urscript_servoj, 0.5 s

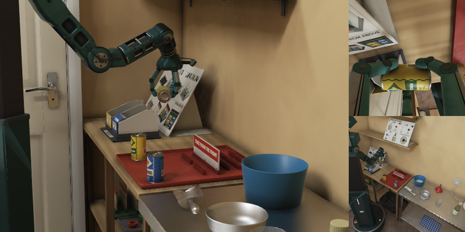R joints 32 33 82 25 -83 146, 548 -231 188, 0 4 -100, -99 -12 0, 54, tips 0 -28 150, 24 14 151, -43 25 152. Torso joints 821. Base. Camera -1314 -1400 587, 83 51 -22, 52 -85 1
servoj([0.5558, 0.5795, 1.4278, 0.4407, -1.4520, 2.5541])
rq_move(162)
set_thumb([0.000, -0.028, 0.150])
set_index([0.024, 0.014, 0.151])
set_middle([-0.043, 0.025, 0.152])
set_torso([0.821])
set_base([0.000, 0.000, 0.0000])

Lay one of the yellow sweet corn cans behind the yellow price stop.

servoj([0.2833, 0.6700, 1.2694, 0.3915, -1.3776, 2.5914])
rq_move(188)
set_thumb([0.000, -0.022, 0.147])
set_index([0.006, 0.007, 0.144])
set_middle([-0.018, 0.012, 0.146])
set_base([0.000, 0.000, 0.0004])
